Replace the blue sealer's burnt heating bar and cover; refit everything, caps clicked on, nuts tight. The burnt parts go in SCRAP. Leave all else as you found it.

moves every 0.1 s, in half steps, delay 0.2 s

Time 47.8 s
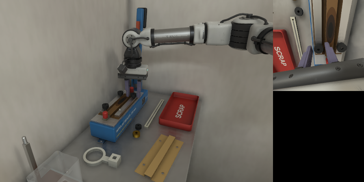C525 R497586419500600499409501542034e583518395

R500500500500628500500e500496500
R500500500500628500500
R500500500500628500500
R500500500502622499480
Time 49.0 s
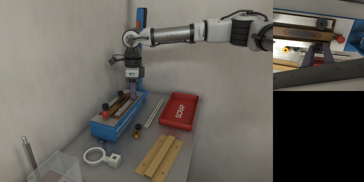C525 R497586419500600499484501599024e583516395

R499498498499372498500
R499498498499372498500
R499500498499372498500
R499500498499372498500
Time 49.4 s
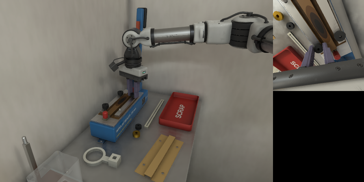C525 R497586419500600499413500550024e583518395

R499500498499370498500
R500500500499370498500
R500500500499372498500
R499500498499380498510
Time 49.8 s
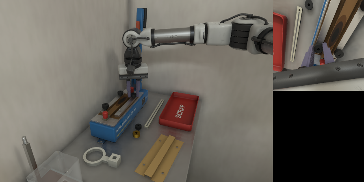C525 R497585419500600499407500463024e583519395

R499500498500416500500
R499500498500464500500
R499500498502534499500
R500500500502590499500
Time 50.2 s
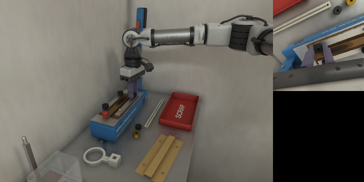C525 R497585419500600499452499412024e583520395

R501500502500622500500e500500500
R503500500498628501500
R502500499500630500500
R500498500500628500500
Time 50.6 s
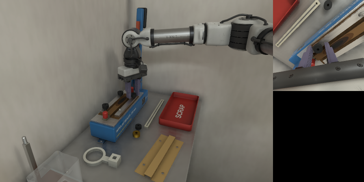C525 R497585419500600499411500455034e583519395

R500500500500628500500
R501500502500628500500
R500500500500628500500
R499500498501628502500
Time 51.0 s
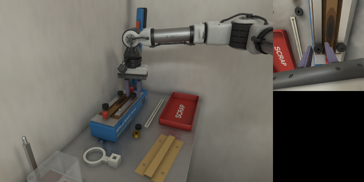C525 R497585419500600499409501542034e583518395

R500500500501628502500e503498500
R501500502500628500500
R500500500500628500500
R499500498500622500480
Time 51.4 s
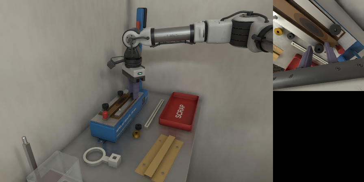C525 R497585419500600499475501597034e583517395

R500500500500586500500
R500500500500536500500
R500500500500466500500
R499498498500410500500
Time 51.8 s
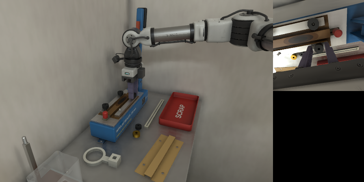C525 R497585419500600499544501590025e583516395

R499498498500380500500
R499498498500374500500
R499498498500374500500
R499498498500374500500
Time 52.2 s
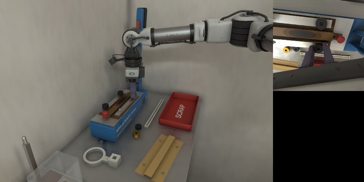C525 R497585419500600499486501599024e583517395

R499496498500374500500
R499496498500374500500
R499496498500374500500
R499496498500374500500
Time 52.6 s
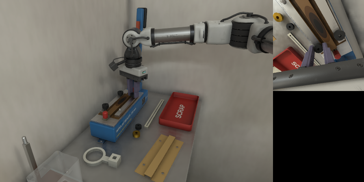C525 R497585419500600499415500553024e583518395

R500496497500374500500
R500494497500374500500
R500494497499374498500
R499496498502382499500
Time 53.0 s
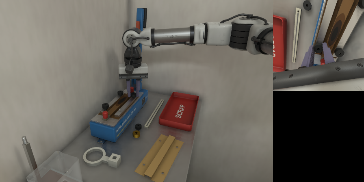C525 R497585419500600499405499469024e584519395

R499500498500422500500
hold
R500500500499494498500
hold
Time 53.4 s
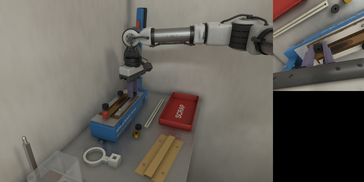C525 R497585419500600499445499417024e584519395

R500500500500500500500
R502494499
R502484499
R505472497500520500500
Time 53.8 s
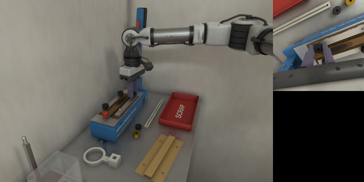C525 R497585419500600499445499416024e583519395

R513466493500554500500
R523470491500586500500
R535482487500606500500
R541498485500616500500e544494500
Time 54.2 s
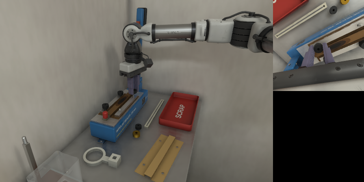C525 R498579418500600499427500432024e586516395

R540514484500620500500
R532528487500620500500
R523538491500620500500
R514544495500620500500
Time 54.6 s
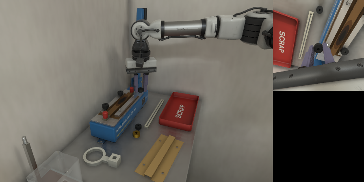C525 R506579415500600499400500505024e594515395

R508546497498620501500
R504548499500620500500
R500548500500622500500
R500548500501622502500
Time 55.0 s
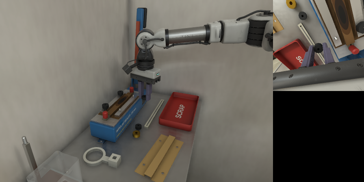C525 R509588414500600499436501577024e596517395

R500548500501620502500
R500546500500602500500
R498546501500572500500
R498540501500540500500
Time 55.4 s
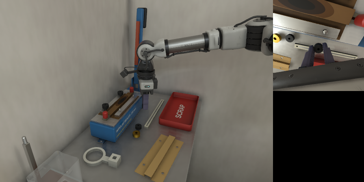C525 R509598414500600499514501599024e595521395

R500532500500518500500
R502520499
R500510500
hold
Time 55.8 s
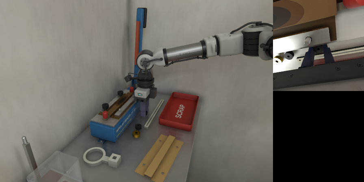C525 R509606414500600499539501592024e594524396

hold
R501502502500498500510
hold
R501500502
hold
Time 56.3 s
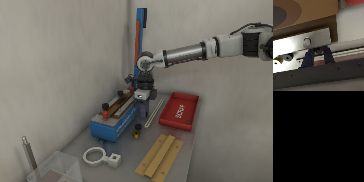C525 R509606414500600499539501592024e594524396

R500500500
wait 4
R500480500
R500460500500492500500e503486500
R500434500500456500500e507474500
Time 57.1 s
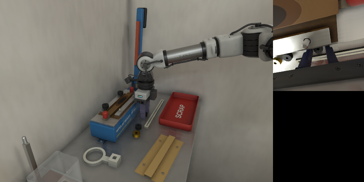C525 R509606414500600499539501592034e594524396

R499420498500418500500e506462498
R497406500500394500500e503458498
R491404501500388500500
R471414511500386500500
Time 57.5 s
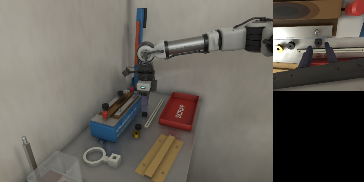C525 R509592414500600499502501600034e596517395

R446432521500392500500
R422458532499422498500
R411480537499456498500
R409498538
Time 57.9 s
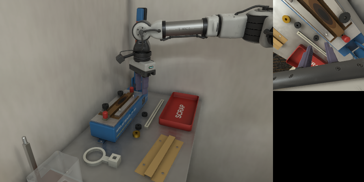C525 R502576417500600499433500574034e586513395

R420512536503496500500
R446526524
R472534513
R492526506
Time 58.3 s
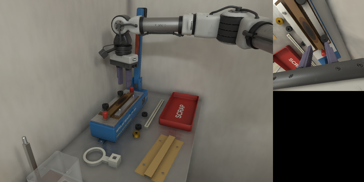C525 R485576424501600499425501566034e567515392

hold
hold
hold
hold
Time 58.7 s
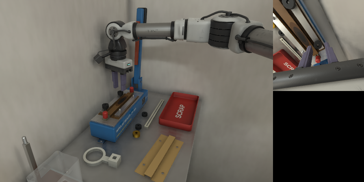C525 R483580425500600499425501566034e566517392

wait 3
R503514500500498500500
R506528501498496501500
R506534501498494501500
R503526500500496500500
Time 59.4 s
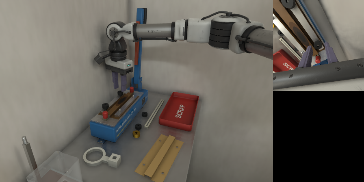C525 R483583425500600499424501565034e567518392

R502514499
hold
R500500500
R500500500500500500480
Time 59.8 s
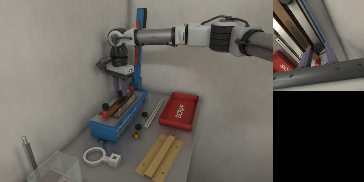C525 R484586425500600499423501564034e567520393

hold
hold
hold
hold
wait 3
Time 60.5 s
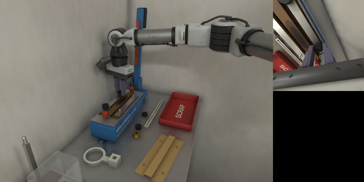C525 R484586425500600499423500564023e567520393

R500500500500454500500
R500500500500408500500
R500500500500382500500
R502500499499380498500
R502500499499380498500
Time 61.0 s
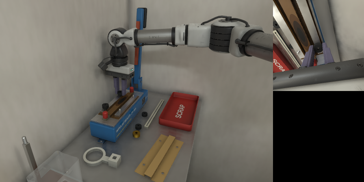C525 R483586425500600499404500529023e567520393

R502500499500380500500
R504500499502380499500
R504500499502386499511
R504500499500420497500
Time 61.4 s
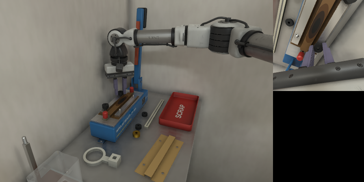C525 R483586425499600499414499449023e567521393

R504500499499468498500
R506500501499534498500
R504500502499590498500
R500500500500618500500
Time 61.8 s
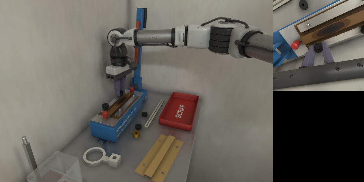C525 R483586425500600499444499417032e567521393

R499500498500618500480
R500500500500582500500
hold
R500500500500466500500
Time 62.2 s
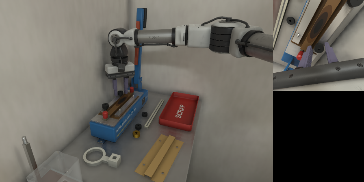C525 R484586425500600499402500479034e567520393

R500500500500412500500
R503500500502382499500
R503500500502382499512
R503500500500414497500
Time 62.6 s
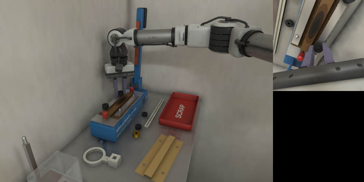C525 R483586425500600499413499451022e567521393

R504500502500462497500
R504500502500530500500
R503500500500584500500
R502500499500612500500
